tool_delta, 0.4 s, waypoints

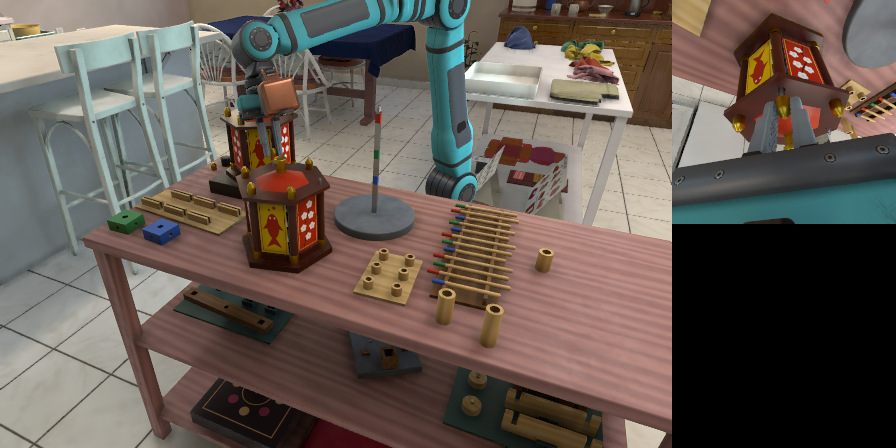R -139 376 944, 15 92 -37, 93 0 37, 16. Camera 1336, 0 51 86, 100 0 0

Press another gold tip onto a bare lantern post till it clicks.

R509501521500500500484
